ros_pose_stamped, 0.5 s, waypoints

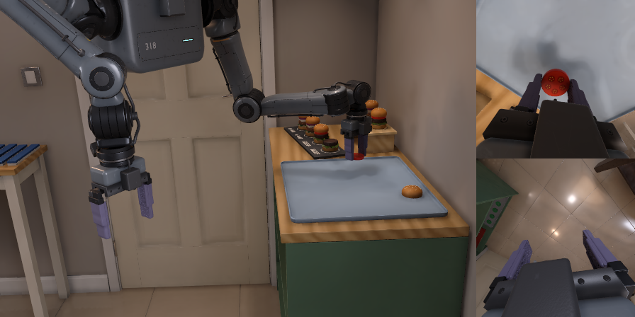R 352 -402 1045, 0 0 -100, 0 -100 0, 94. L 388 492 927, 1 0 -100, -28 -96 0, 48. Base. Camera 1095 -907 1460, -62 71 -33, 76 64 -6
right_pose: {position: {x: 0.3524, y: -0.4018, z: 1.0454}, orientation: {x: -1.000, y: 0.000, z: 0.000, w: 0.000}}
right_gripper: {position: 0.0940}
left_pose: {position: {x: 0.3878, y: 0.4921, z: 0.9275}, orientation: {x: -0.990, y: 0.141, z: -0.004, w: 0.000}}
left_gripper: {position: 0.0481}
base: {forward: 0.0000, left: 0.0000, turn_left: 0.000}

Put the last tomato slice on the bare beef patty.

right_pose: {position: {x: 0.3526, y: -0.4017, z: 1.0454}, orientation: {x: -1.000, y: 0.000, z: 0.000, w: 0.000}}
left_pose: {position: {x: 0.2518, y: 0.6016, z: 0.9396}, orientation: {x: -0.995, y: 0.100, z: 0.002, w: 0.001}}
left_gripper: {position: 0.0476}
